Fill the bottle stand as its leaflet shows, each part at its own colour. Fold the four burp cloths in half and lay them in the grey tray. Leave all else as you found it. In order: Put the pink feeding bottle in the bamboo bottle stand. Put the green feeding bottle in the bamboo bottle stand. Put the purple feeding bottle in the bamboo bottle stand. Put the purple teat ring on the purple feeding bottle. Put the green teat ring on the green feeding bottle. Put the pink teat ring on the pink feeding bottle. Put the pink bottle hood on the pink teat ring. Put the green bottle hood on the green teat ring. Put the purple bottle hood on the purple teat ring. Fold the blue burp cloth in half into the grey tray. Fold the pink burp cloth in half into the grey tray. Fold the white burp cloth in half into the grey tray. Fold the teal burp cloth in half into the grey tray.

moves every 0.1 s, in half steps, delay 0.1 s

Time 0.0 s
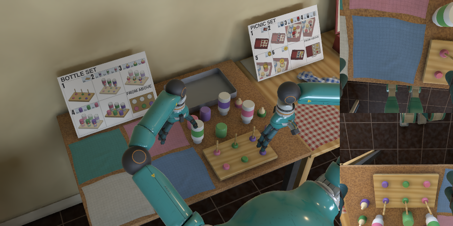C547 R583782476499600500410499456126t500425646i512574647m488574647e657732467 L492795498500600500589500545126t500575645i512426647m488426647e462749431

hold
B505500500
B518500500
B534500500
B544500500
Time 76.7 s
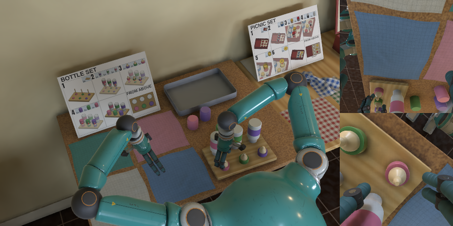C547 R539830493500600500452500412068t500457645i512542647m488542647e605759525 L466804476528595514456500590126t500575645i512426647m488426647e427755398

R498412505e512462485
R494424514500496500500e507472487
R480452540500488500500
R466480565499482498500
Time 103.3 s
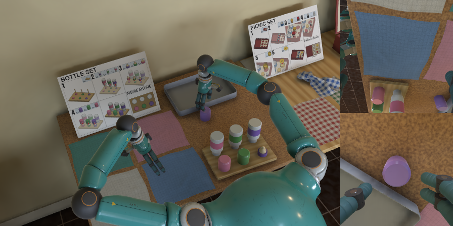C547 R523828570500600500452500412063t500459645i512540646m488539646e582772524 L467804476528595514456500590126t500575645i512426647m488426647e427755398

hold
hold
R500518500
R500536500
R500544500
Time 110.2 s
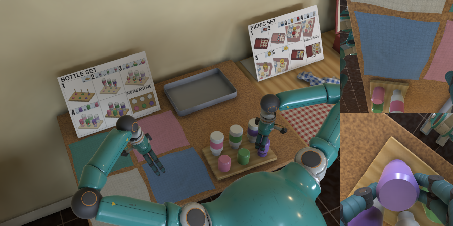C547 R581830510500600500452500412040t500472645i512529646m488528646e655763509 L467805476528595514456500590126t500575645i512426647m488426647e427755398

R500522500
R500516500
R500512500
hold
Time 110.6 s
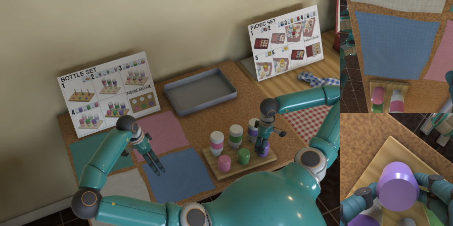C547 R581834510500600500452500412040t500472645i512529646m488528646e654764510 L467805476528595514456500590126t500575645i512426647m488426647e427755398

R500502500
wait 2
R500504500
R500508500
R500510500
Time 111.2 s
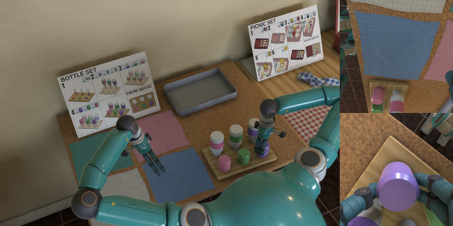C547 R581835510500600500452500412040t500472645i512529646m488528646e654765510 L467805476528595514456500590126t500575645i512426647m488426647e427755398

R500510500
R500508500
R500508500
R500508500
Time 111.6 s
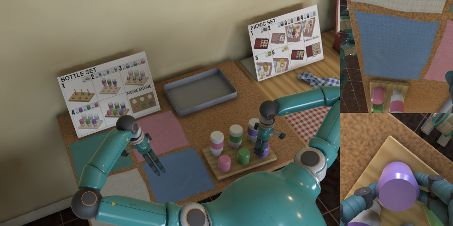C547 R581837510500600500452500412040t500472645i512529646m488528646e654765511 L467805476528595514456500590126t500575645i512426647m488426647e427755398

R500508500
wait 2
R500504500t500512497i500490498m500491498
R500502500t500500501i500499500m500499500
R500502500t500499500i500501500m500501500
Rt500498500i500503500m500503500
Rt500497499i500504500m500504500
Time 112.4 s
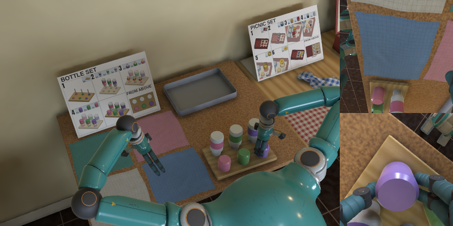C547 R581837510500600500452500412044t500469646i512531646m488530646e654765511 L467805476528595514456500590126t500575645i512426647m488426647e427755398

Rt500492499i500508500m500508500
Rt500492500i500508500m500508500
Ri500505500
hold
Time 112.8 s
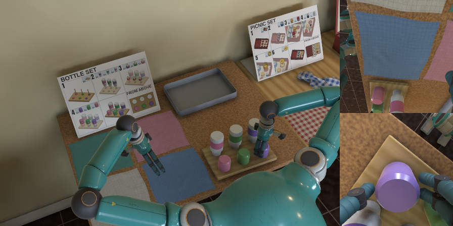C547 R581838510500600500452500412059t500462645i512538646m488537646e654765511 L467804476528595514456500590126t500575645i512426647m488426647e427755398

hold
hold
R500480500t500502500i500498500m500498500 L500504500t500492500i500509500m500509500
R500456500t500510499i500492500m500492500 L500506500499502503500t500488500i500512500m500512500
R500436500t500503500i500498500m500498500e504474487 L500508500498502505500t500489500i500511500m500511500
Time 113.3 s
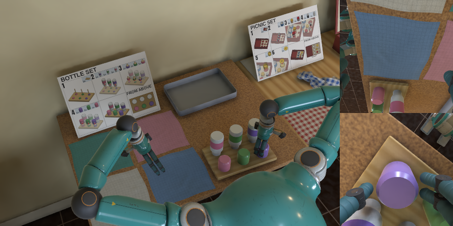C547 R581835510500600500452500412060t500461645i512538646m488538646e654765511 L466805476527595513456500590122t500570646i512431647m488431647e427755398

R500426500t500512498i500491499m500491499 L503510501498500505500t500491500i500511500m500511500
R500416500t500498500i500501500m500501500 L502512499497500504500t500493500i500511500m500511500
R497414499t500497501 L500512500497502504500t500494500i500511500m500511500
R487426496500496500500i500503501m500503501 L501512502498502505500t500494500i500511500m500511500
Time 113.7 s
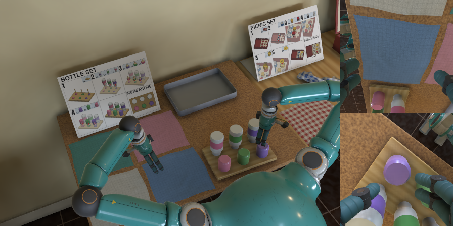C547 R581818510500600500452500412047t500468645i512533646m488533646e655760508 L467807476524596512457500590095t500558646i512446647m488446647e427755399

R473442491500490500500 L503514501497502508500t500494500i500511500m500511500
R449468484500480500500t500499500 L502516499496500506500t500493500i500511500m500511500
R425488478500472500500e424478539 L500516500496500506500t500492500i500511500m500511500
R416498476499468498500e410476540 L500518500497502508500t500491500i500505500m500505500
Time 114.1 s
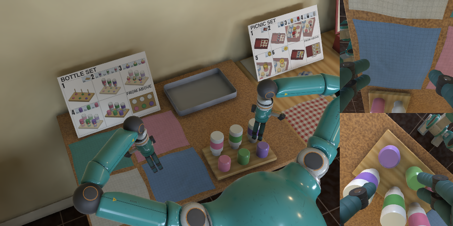C547 R572807507500600500462500408054t500464646i512535647m488535647e649756511 L467810476520598509457500590075t500551646i512459647m488459647e427754402

R416502473500468500500e408484536 L503518501497502508500t500491500i500505500m500505500
R416502473500468500500e408490531 L503516501496502506500t500491500
R417500475500466500500 L503516501496502506500t500500499i500502500m500502500
R416500473500468500500 L502516499496502506500t500493499i500508499m500508499
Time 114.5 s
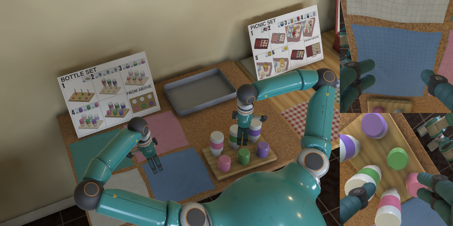C547 R554807501501600500486500401054t500464646i512535647m488535647e628752519 L467814476514599507459500591059t500540646i512464647m488464647e427754405

R415500474499468503500 L502514499497502508500t500497500i500501500m500501500
R416502476499468503500 L500514500497502508500t500490499i500506499m500506499
R416502480500470500500 L503514501496500506500t500498500i500497500m500497500
R413502484500472500500e411498494 L503514501498500505500
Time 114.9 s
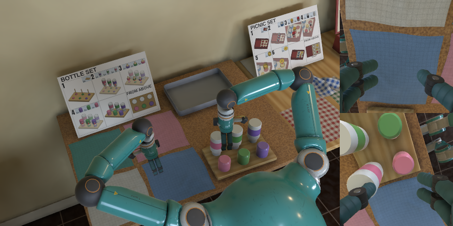C547 R535807496500600500510500401054t500464646i512535647m488535647e607752522 L467817476509600504460500592048t500534645i512469646m488469646e428754408

R412504487501474502500 L501512502498502505500
R413504488501476502500 L500510500498502505500
R416508489500476500500 L500510500497500504500t500501500
R430518491498480501500 L503510501497500504500
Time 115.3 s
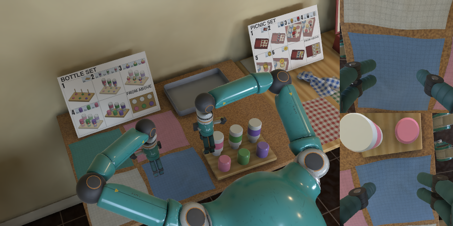C547 R516808493501600500529500404054t500464646i512535647m488535647e588752520 L468820476505600503461499592053t500535645i512465647m488465647e428754410

R450534494499486503500 L503510501498502505500
R474548498501492502500 L502510499
R493554499 L502508499497500504500
R500550500 L500508500497500504500
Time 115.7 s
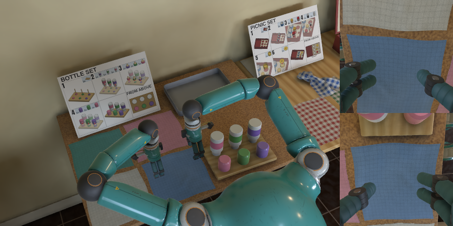C547 R507816492500600500538500408054t500464646i512535647m488535647e576757518 L468822476502600501462500592053t500536645i512465647m488465647e428754412

R500542500 L501506502
R500522500
R500506500
hold
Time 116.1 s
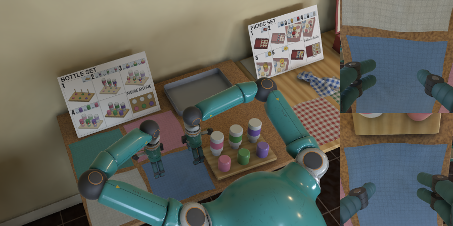C547 R507823492500600500538500408054t500464646i512535647m488535647e576761519 L468823476500600500462500592053t500536645i512465647m488465647e429754414

hold
R500520500 L500522500
R500542500 L498542501
R501556502 L498556501
R499560503 L498562501e498514514
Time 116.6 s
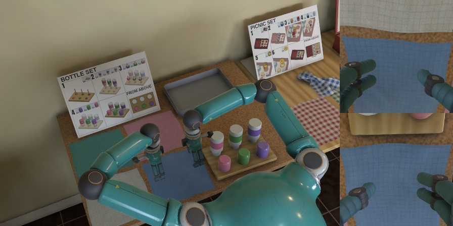C547 R507829492500600500538500408054t500464646i512535647m488535647e575764520 L468829476501600500462500592053t500536645i512465647m488465647e428756415

R498560501 L498560501
R500554500 L499552503
R500546500 L500546500
R500540500 L500540500
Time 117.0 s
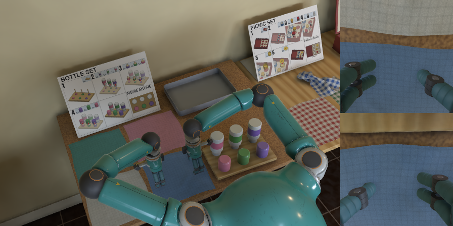C547 R507842493500600500538500408054t500464646i512535647m488535647e574770521 L468842477500600500462500592053t500536645i512465647m488465647e428760418

R500532500 L500532500
R500526500 L498526501
R498518501 L498518501
R498512501e497500499 L500512500
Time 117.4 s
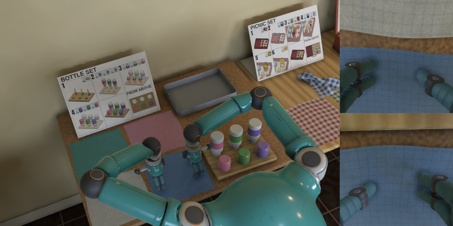C547 R507848492500600500538500408054t500464646i512535647m488535647e573775522 L467848477500600500462500592053t500536645i512465646m488465647e427763420

L500508500
R499510503 L500508500
hold
Li500499501
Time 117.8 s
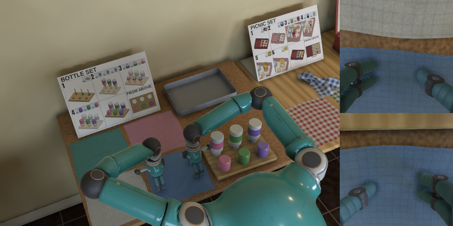C547 R507848493500600499538499408054t500464646i512535646m488535646e573774521 L467848477500600500462500592053t500536646i512466646m488466647e427763420

Rt500504500i500496500m500496500 Lt500496501i500503501m500504501
Rt500505500i500495500m500495500 Lt500495500i500504500m500505500
R498508501 L500508500500500500500i500505500
Rt500501500 L500508500t500499500m500505500
Ri500495500
Li500505500m500505500
R499508503t500507499 Li500499500m500505500
Rt500521495i500485497m500486497 Li500499500m500505500
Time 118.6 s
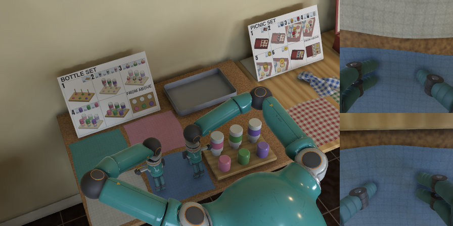C547 R507848492500600500538500408052t500464646i512534647m488534646e573774521 L468848477500600500462500592052t500536646i512467646m488467647e427763420

Rt500533489i500476494m500476494 Lt500499500
Rt500531487i500471492m500472492 Lt500487497i500509499m500510498
Rt500522490i500475492m500478493 Lt500474492i500519496m500520495
Rt500487509i500507505m500507505 Lt500464486i500528492m500529491
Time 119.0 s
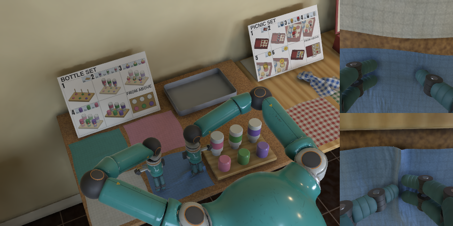C547 R507850493500600500538500408000t500498635i512510641m488510640e573775521 L468848477500600500462500592044t500530645i512468646m488469646e427763420

Rt500484510i500510506m500510506 Lt500472488i500529491m500525492
Rt500497504i500499501m500499501 Lt500482493i500521493m500518494
Rt500519490i500486494m500486495 Lt500518511i500492506m500492507
R500500500t500527485i500480491m500481492 Lt500509508i500495505m500495505
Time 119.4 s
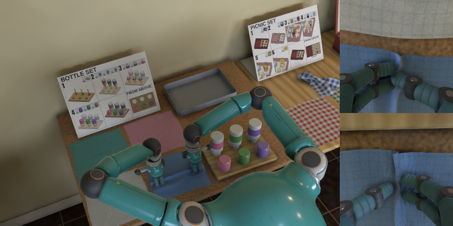C547 R506849493500600500538500408005t500490642i512512644m488512644e573774522 L468849477500600500462500592000t500503636i512492641m488492641e427764420

Rt500520488i500483493m500483493 Lt500495500i500506499m500507499
Ri500484494 Lt500475486i500518492m500518491
Rt500518489i500484493m500484493 Lt500476486i500519491m500519491
Rt500519489i500484493 Lt500480488i500516493
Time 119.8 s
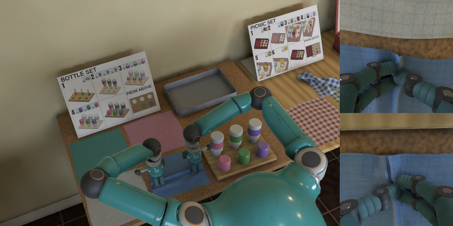C547 R506849493500600500538500408000t500496640i512507643m488507643e573774521 L468849477500600500462500592000t500504640i512493642m488493643e427764420

Rm500484492 Lt500481489
Rt500520488i500483492m500483492 Lm500517492
Rt500520487 Lt500481488i500517492
Ri500482491 Lt500480488m500518492
Rt500521487m500482491
Lm500518491
Lt500479487i500518492
Li500518491
R500492500t500521486i500481491 L500496500m500519490
R500482500m500481491 L500486500t500479486
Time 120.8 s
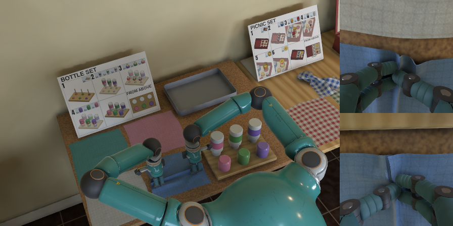C547 R506849493500600500538500408000t500497641i512507644m488508644e573774521 L468849477500600500462500592000t500504641i512493644m488494644e427764420

R500472500 L500472500i500519491
R502464499 L499464498
R503460501t500522486i500481490 L498458501
R501458502m500481490 L498456501t500478486
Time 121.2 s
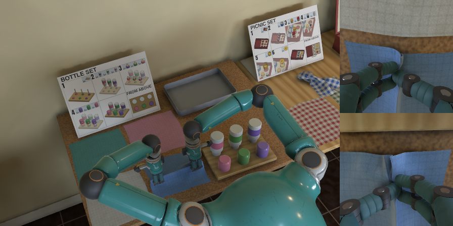C547 R506842493500600500538500408000t500497641i512506644m488507644e574771521 L467843477500600500462500592000t500504641i512494644m488494644e427762418

R501456502 L498456501
R501454502 L498456501
R498456505 L497456504i500519490m500520490
R497458508 L495456507
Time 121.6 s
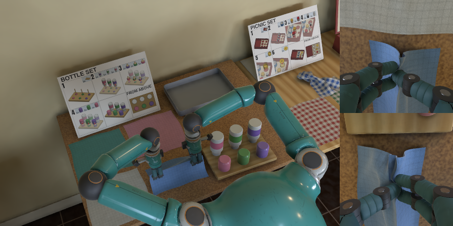C547 R506832493500600500538500408000t500497641i512506644m488507644e575766521 L467833477500600500462500592000t500503641i512494644m488494644e428759416

R497458511 L494458510e508478498
R495456512 L495458512e507482501
R495458512 L495458512e506488504
R496462513 L495462512e506488504
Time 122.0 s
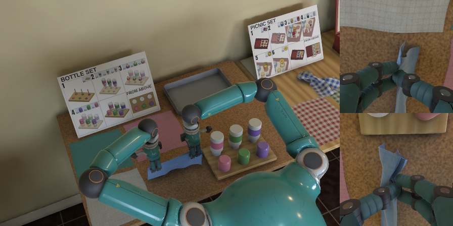C547 R505823495500600500538500408000t500497641i512506644m488507644e576762520 L466823479500600500462500592000t500504642i512494644m488494644e429755415

R497466511 L495466512
R496470509 L496470509
R496476506 L495474507
R498480505 L496480506
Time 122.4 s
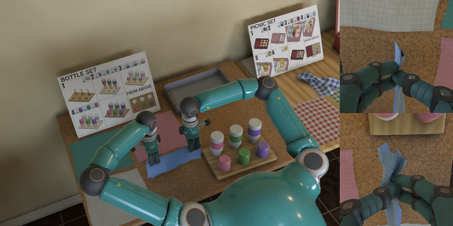C547 R504816498500600500538500408000t500497641i512506644m488507644e576759519 L465816482500600500462500592000t500504642i512494644m488494644e430753416

R498488505 L497488504
hold
R500500500
hold
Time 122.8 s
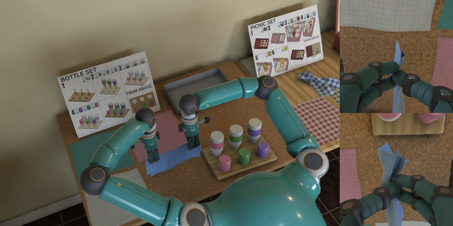C547 R504813499500600500538500408000t500497641i512506644m488507644e576758518 L465814482500600500462500592000t500504642i512494644m488494644e430752416

L500500500
hold
hold
hold
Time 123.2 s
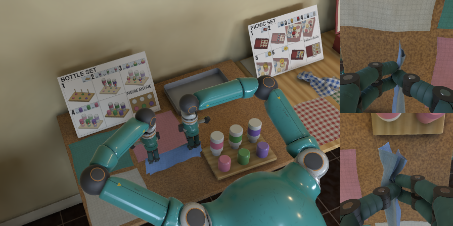C547 R504813498500600500538500408000t500497641i512506644m488507644e576758518 L465814482500600500462500592000t500504642i512494644m488494644e430752416

hold
hold
hold
hold
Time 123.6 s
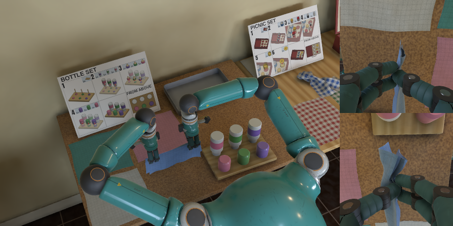C547 R504813498500600500538500408000t500497641i512506644m488507644e576758518 L465814482500600500462500592000t500504642i512494644m488494644e430752416

hold
hold
hold
hold
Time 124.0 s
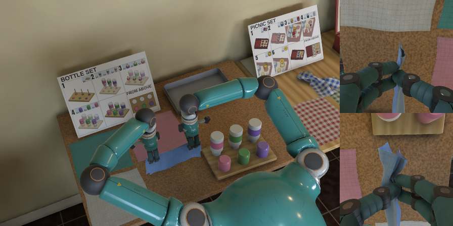C547 R504813498500600500538500408000t500497641i512506644m488507644e576758518 L465814482500600500462500592000t500504642i512494644m488494644e430752416

hold
hold
hold
hold
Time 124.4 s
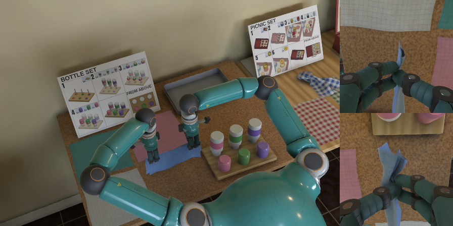C547 R504813498500600500538500408000t500497641i512506644m488507644e576758518 L465814482500600500462500592000t500504642i512494644m488494644e430752416

R497494515503500501500 L494496514503500501500
R491490530508500503500 L489490531506500504500
R486488543512500505500 L485486541509500504500
R484484551512500505500 L483484549513500504500
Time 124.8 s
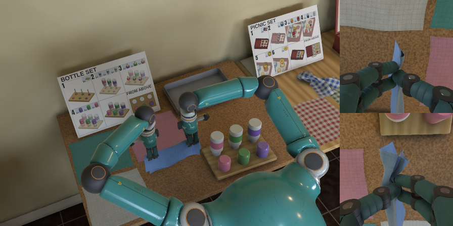C547 R503812503499600504538504408000t500497641i512506644m488507644e576757518 L463812487499600503462497592000t500504641i512494644m488494644e431752418

R482482557514500506500 L481484555514500506500
R480482557514500506500 L478484558515500508500
R481482559514500506500 L479482560515500508500e511492521
R484482560514500506500 L484482560514500506500e514490522
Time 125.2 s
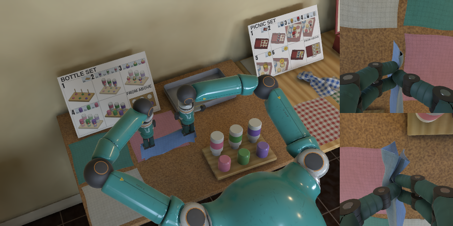C547 R498808515494599514538515409000t500497641i512506644m488507644e576756517 L459809499494599514462485591000t500504641i512494644m488494644e432752422

R490484559514500506500 L492484558514500506500
R500488556513500507500 L502488555513500504500
R517490554510500506500 L517490554511500503500
R531496552508500503500e538494512 L533496551509498504500
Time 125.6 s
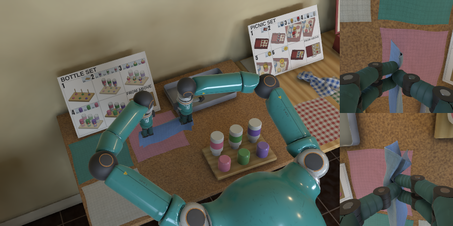C547 R497805528490597523537526411000t500497641i512506644m488507644e577755517 L458805512491597523463475589000t500503641i512494644m488494644e436750428

R542498550507500501500 L541498549506498504500
R545498549506498504500 L544498547505500502500
R544502547 L545500544505500502500
R543502543504500503500 L544502542505498502500
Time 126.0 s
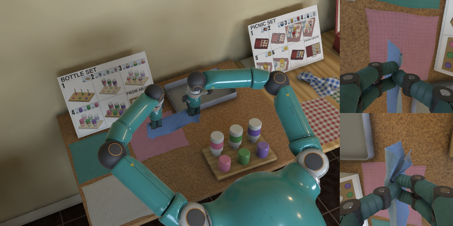C547 R506804539488595528537531412000t500497641i512506644m488507644e586754521 L467805523489595527463470588000t500503641i512494644m488494644e442750438

R538500539505500502500 L538500539505498502500
R534500534 L533500533504500503500
R527500527503500501500 L527500527
R521500523503500501500 L523500522503500501500
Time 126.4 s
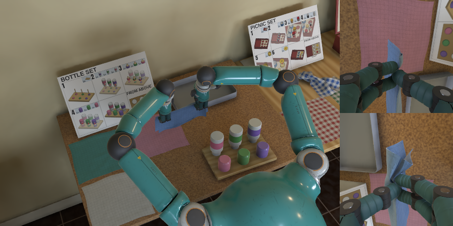C547 R514805548487594530537533413000t500497641i512507644m488507644e595756523 L475805531487594530463467587000t500503641i512494644m488494644e448750446

R511500512 L513500511
hold
hold
R500500500
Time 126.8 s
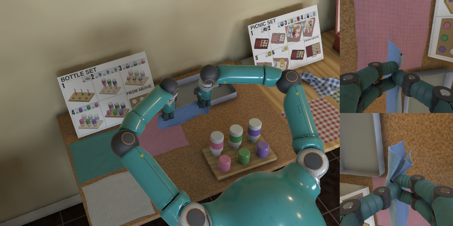C547 R516805550486594531537534413000t500497641i512507644m488507644e598756523 L477805533487594531463466586000t500503641i512494644m488494644e451750449

hold
hold
hold
B502498500
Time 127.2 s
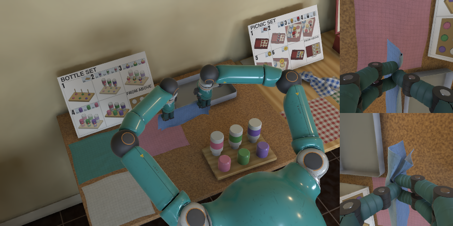C547 R516805550486594531537534413000t500497641i512507644m488507644e598756523 L477805533487594531463466586000t500503641i512494644m488494644e451750449

B506491500
B511483500
B516476500
L503502505 B519472500
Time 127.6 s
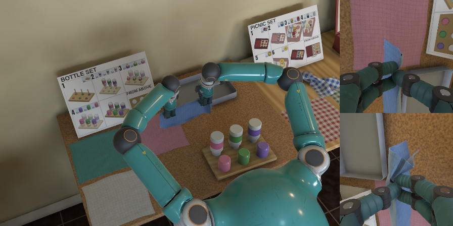C547 R519804555486594532537534414000t500497641i512507644m488507644e600756527 L480805538487594531463466586000t500503641i512494644m488494644e453750453

B520470500
B519471500
B517475500
B513481500
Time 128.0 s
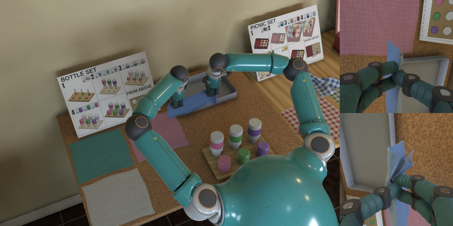C547 R527805569486594531537534413000t500497641i512507644m488507644e608756540 L488805552487594531463466586000t500503641i512494644m488494644e460750466

B508489500
hold
B500500500
B500499500
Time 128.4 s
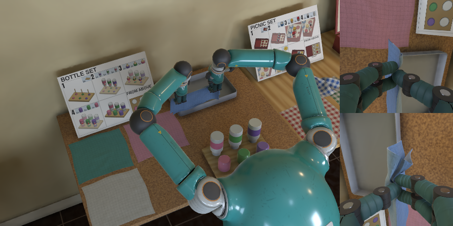C547 R529805573486594531537534413000t500497641i512507644m488507644e611756547 L490805557487594531463466587000t500503641i512494644m488494644e464750472

hold
B502497500
B503496500
B503495500
